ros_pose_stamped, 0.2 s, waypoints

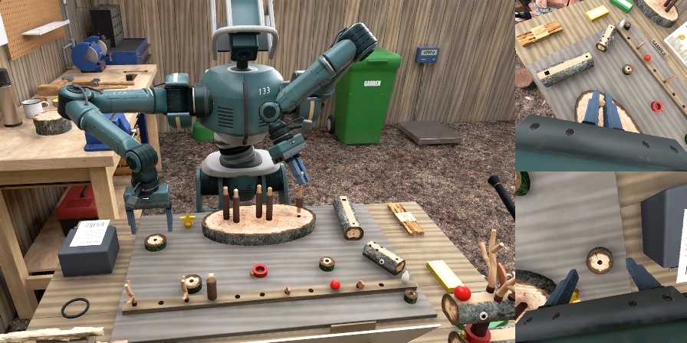R 425 -286 925, 0 1 -100, -1 -100 -1, 86. L 388 136 1028, 43 40 -81, 69 -73 1, 9. Base. Camera 1350 -120 1556, -88 12 -46, 13 99 1
right_pose: {position: {x: 0.4252, y: -0.2862, z: 0.9245}, orientation: {x: -1.000, y: 0.006, z: 0.001, w: 0.003}}
right_gripper: {position: 0.0857}
left_pose: {position: {x: 0.3883, y: 0.1356, z: 1.0275}, orientation: {x: -0.884, y: -0.353, z: -0.285, w: 0.110}}
left_gripper: {position: 0.0088}
base: {forward: 0.0000, left: 0.0000, turn_left: 0.000}

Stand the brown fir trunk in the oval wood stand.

right_pose: {position: {x: 0.4253, y: -0.2863, z: 0.9243}, orientation: {x: -1.000, y: 0.006, z: 0.001, w: 0.003}}
left_pose: {position: {x: 0.3822, y: 0.1396, z: 1.0252}, orientation: {x: -0.883, y: -0.357, z: -0.283, w: 0.113}}
left_gripper: {position: 0.0000}
base: {forward: -0.0001, left: 0.0001, turn_left: 0.000}
